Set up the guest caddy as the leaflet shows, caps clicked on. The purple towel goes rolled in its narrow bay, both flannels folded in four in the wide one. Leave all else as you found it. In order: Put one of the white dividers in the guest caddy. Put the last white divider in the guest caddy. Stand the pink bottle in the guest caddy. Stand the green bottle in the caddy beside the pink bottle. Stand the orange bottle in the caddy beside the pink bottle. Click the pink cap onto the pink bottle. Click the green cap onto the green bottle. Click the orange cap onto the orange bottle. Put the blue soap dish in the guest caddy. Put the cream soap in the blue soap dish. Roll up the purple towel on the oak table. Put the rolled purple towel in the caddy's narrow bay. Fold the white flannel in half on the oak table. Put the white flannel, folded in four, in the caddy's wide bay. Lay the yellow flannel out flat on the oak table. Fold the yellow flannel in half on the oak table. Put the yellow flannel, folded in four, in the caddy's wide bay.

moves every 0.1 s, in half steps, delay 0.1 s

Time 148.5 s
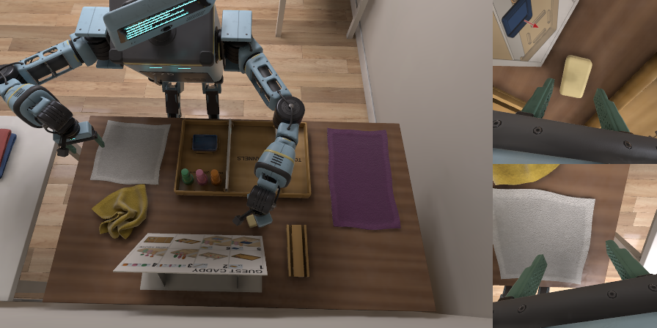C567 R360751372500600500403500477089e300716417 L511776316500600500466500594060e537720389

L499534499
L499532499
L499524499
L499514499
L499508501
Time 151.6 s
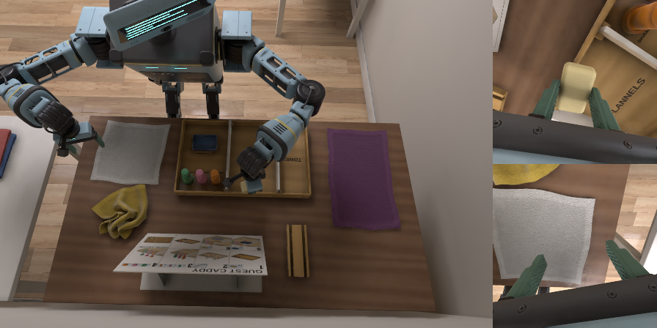C567 R360751372500600500403500477089e300716417 L504763347500600499478501598043e556715404

L464496586501512501500
L457496582501512501500
L448496580503510500500e506494505
Re500490500 L439500575503510500500e490492491
L435500568500510500500e480494480
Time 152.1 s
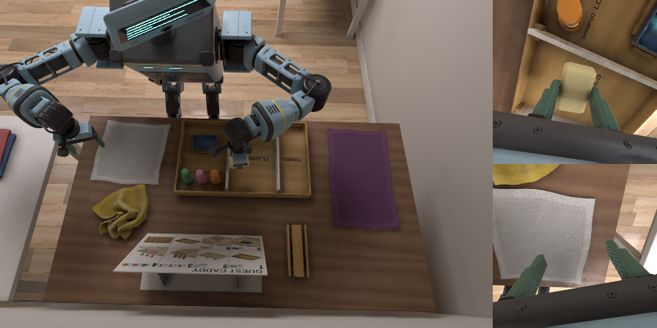C567 R360751372500600500403500477089e300716417 L491762370500600500488500599043e558715407

L430502564500510500500e474496472
R500500500 L427502561501510501500e461498463
L426500557501510501500e452496458
L424502558501510501500e446494455
L424504558500510500500
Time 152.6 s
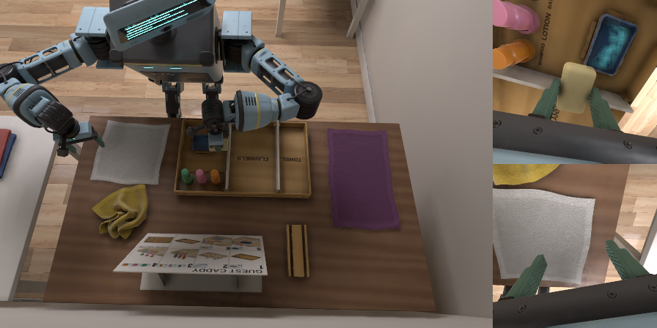C567 R360751372500600500403500477089e300715417 L471763387500600500498500600043e547713396

L430508555500508500500
L450524538500506500500
L474540520
L492546509501502501500
L499544501
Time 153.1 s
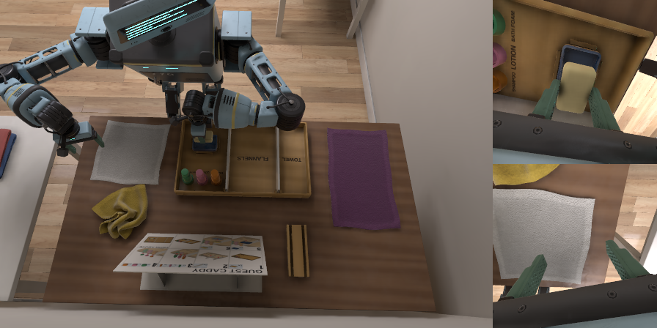C567 R360751372500600500403500477089e300715417 L460769396501600500503500600043e537716389

L500534500
L500520500
L500508500
hold
hold
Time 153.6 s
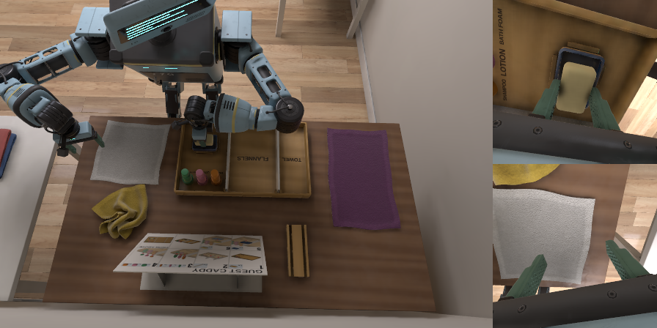C567 R360751372500600500403500477089e300715417 L460776396500600500503500600043e537721389

L500502500
L500504500
L500508500
L500510500
L501512501
L501512501
